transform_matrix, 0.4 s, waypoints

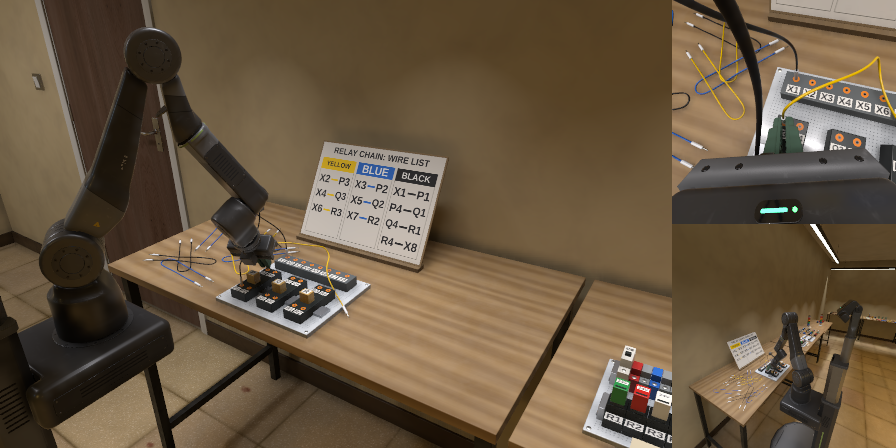R 462 -139 64, 57 21 -80, 34 -94 0, 5. Base. Camera -372 -1022 677, 73 56 -39, 59 -80 -5
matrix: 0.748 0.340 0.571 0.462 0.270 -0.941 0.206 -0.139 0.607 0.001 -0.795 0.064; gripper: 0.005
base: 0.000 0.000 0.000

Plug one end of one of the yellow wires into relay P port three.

matrix: 0.750 0.340 0.567 0.463 0.271 -0.941 0.204 -0.138 0.603 0.001 -0.798 0.051; gripper: 0.000
base: 0.000 -0.001 0.000
